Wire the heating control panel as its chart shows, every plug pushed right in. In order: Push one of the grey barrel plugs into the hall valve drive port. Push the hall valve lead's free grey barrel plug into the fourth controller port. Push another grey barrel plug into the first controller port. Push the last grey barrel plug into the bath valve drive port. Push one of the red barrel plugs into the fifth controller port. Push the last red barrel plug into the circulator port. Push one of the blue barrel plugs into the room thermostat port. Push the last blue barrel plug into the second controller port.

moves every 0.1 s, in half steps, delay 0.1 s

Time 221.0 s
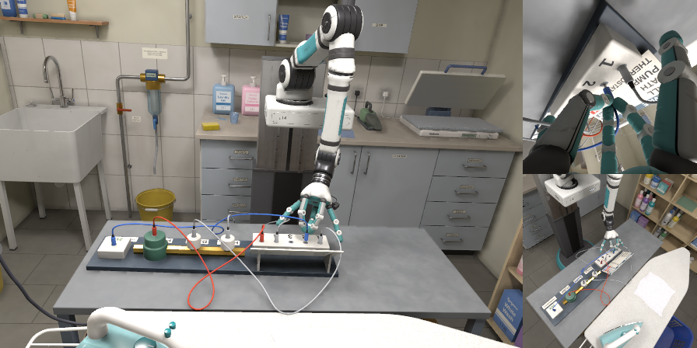C524 R550656499475572436478431431003t500494644i598468641m509507645r491507646l402468640e563509545

R498506504498500496500
R498508506498500496500
R500508506498500496500
R500506504m495498498
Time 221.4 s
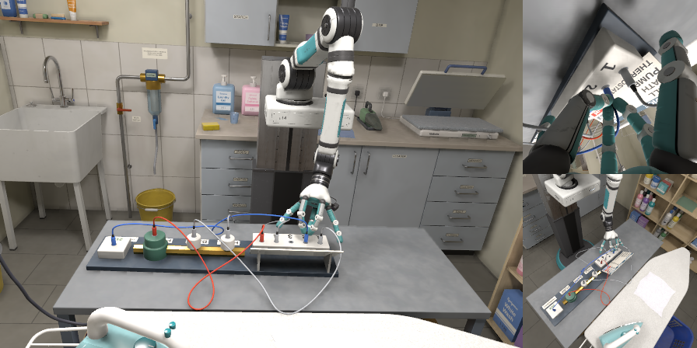C524 R550658500477572434476430432004t500494644i598468641m509508646r491508646l402468640e563511544

R498504504
hold
hold
R498504502
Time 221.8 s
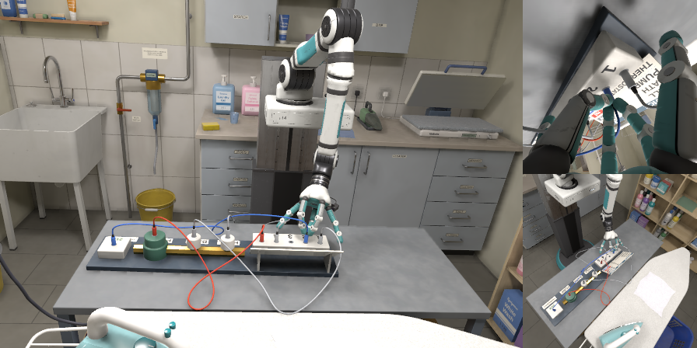C524 R550658500477572434476430432004t500494644i598468641m509508646r491509646l402468640e563511544

R498506502
R498508504
R498510504r505497498
R498514506
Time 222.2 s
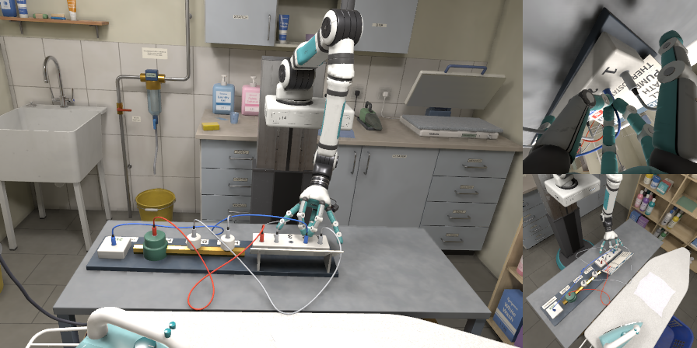C524 R550659500477572434476430433006t500494644i598468641m509510647r491510647l402468640e563512544

R498516506
hold
hold
R498508502
R498504502
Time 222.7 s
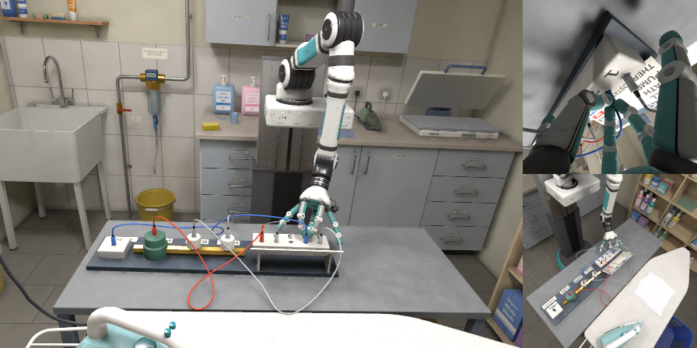C524 R550660500477571434476430433008t500494644i598468641m509512647r491513648l402468640e564513543

hold
hold
hold
R496504500t500498500i501500499m496495497r504495497l499499499
R496502500t500492501i507498495m500500498r501500498l493498496
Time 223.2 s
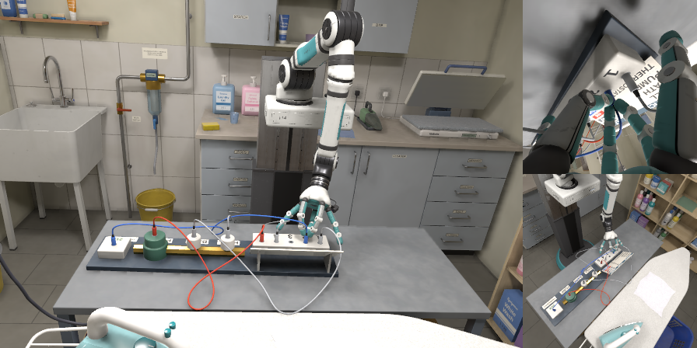C524 R550659500477571434476430433008t500494644i598468640m509511647r491512647l402468640e564513543

R498502502t500484502i512496491m504506499r496506499l489496492
Rt500484503i512496491m505508500r495508500l488496491
R500500504i509497492m506509500r495508500l494498495
R500496506m504505501
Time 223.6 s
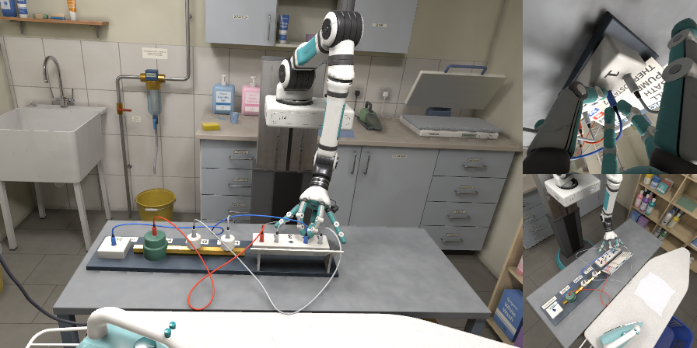C524 R550660500477572435476431432027t500480646i611464631m513518646r487518647l391464633e564513543

R499498510t500494501m501502500r499502500l496499496
R501498510i502499498
R503494514t500494501i502499498
R503488518l497499497
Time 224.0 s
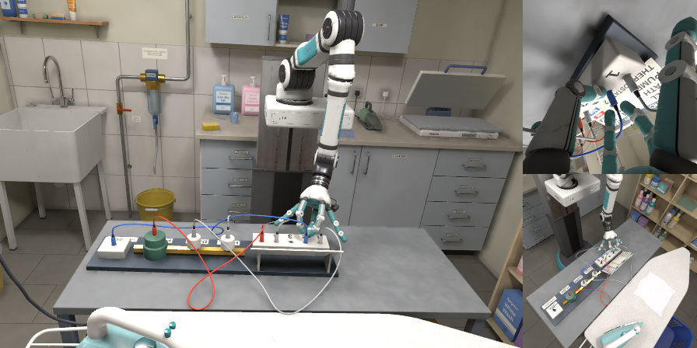C524 R551659502477572435476431432033t500476646i609464632m515520646r485520647l390464632e565512544

R503484520i504499496
R505478518t500500501
R503474514t500502500
R501474510
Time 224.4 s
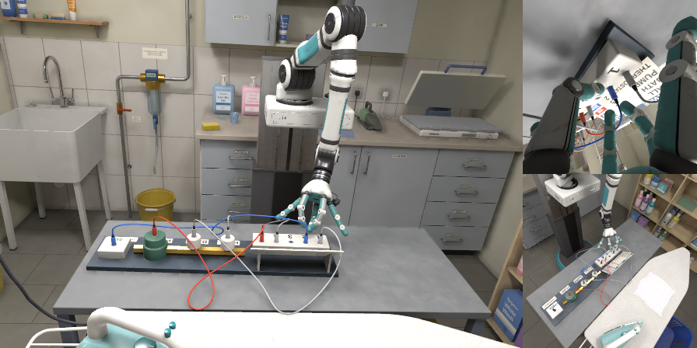C524 R552655506477572435476431432034t500474647i610464632m514520646r485520647l388464630e566508547

R500482506
Rt500501500
hold
R498500502
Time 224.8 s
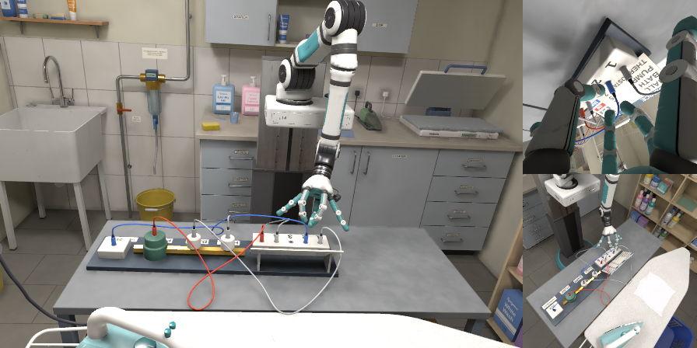C524 R552653506477572435476431432033t500475647i610464632m514520646r485520647l388464630e566506549

hold
hold
R501490514500498500500t500496500m502503500r498503500
R506478525502496500500t500493500m504506500r496505500
R510466533508494507500t500490500m506508500r494508500
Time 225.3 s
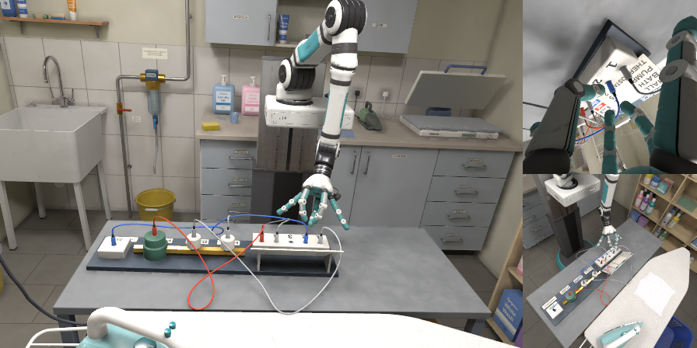C524 R553651509478573435477431431039t500472647i610464632m516522646r484522646l388464630e566503551

R511460537513496515500t500490500m506509500r494509500
R510460531517498517500m505506500
R508464523521502516500
R507468517524506508500
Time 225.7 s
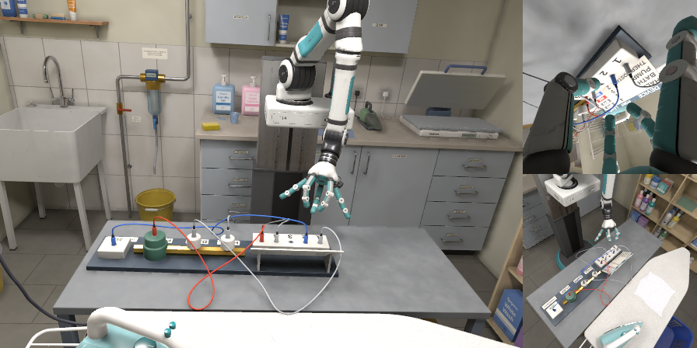C524 R555643515470577444486438423058t500463647i610464632m522530646r478530646l388464630e568493562

R505470514524508502500
R503470514523508494500
R503468512521508487500
R501466510517510483500
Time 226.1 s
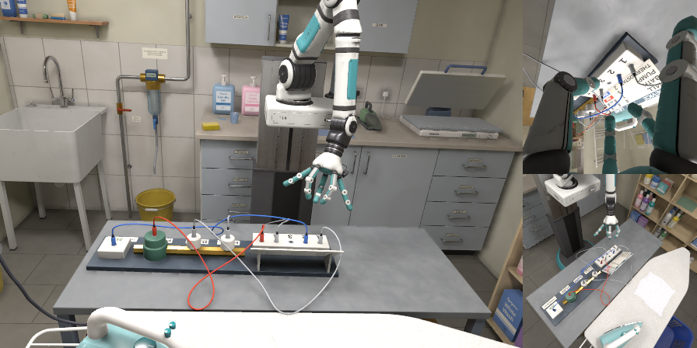C524 R557636519470586459479453414059t500462647i610464632m522531646r478531646l388464630e563485571

R501466510516510479500
R499464508512508477500
R500466506506506478500
R500472506501504484500
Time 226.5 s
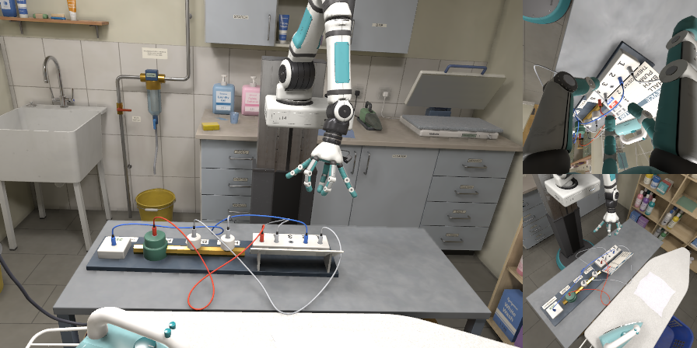C524 R558629520483593468467464413060t500462647i610464632m522531646r478531646l388464630e554478580

R498480504499504490500
R498490502
R498496502500500498500
hold
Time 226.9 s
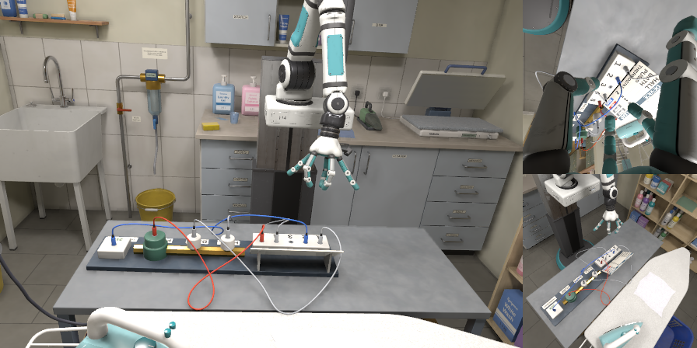C524 R558626520487594468464465413060t500462647i610464632m522531646r478531646l388464630e552476583

hold
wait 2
R496500502
R496500504
hold
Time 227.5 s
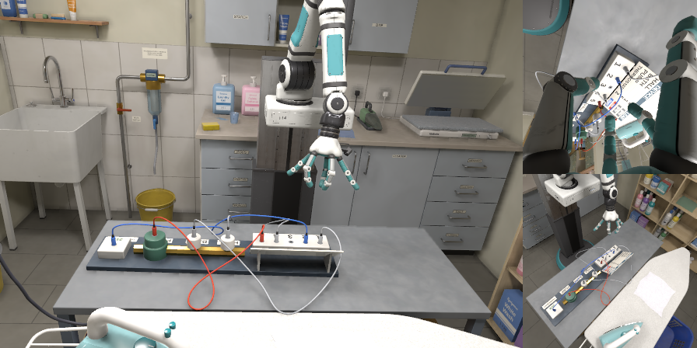C524 R558627520487594468464466413060t500462647i610464632m522531646r478531646l388464630e552476583

hold
hold
hold
hold
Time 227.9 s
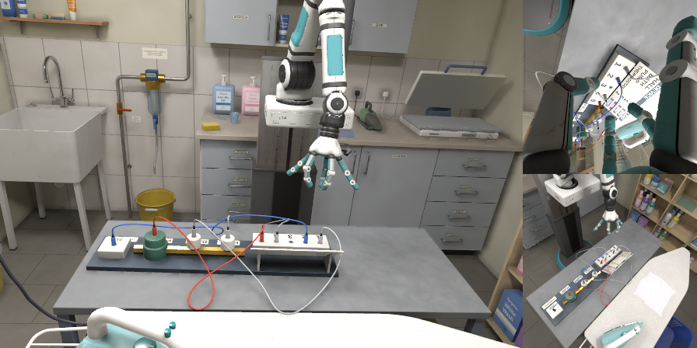C524 R558627521487594468464466413060t500462647i610464632m522531646r478531647l388464630e552476583

hold
hold
hold
hold
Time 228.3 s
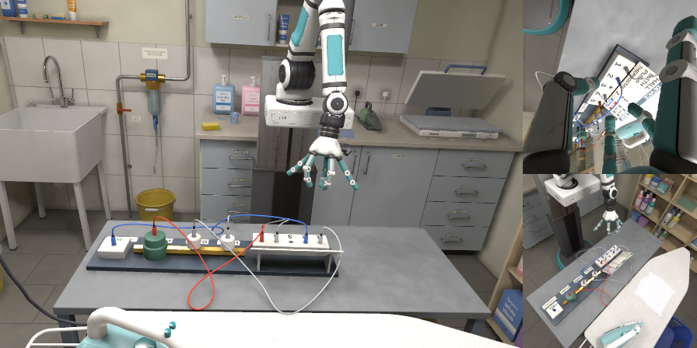C524 R558627521487594468464466413060t500462647i610464632m522531646r478531646l388464630e552476583

done
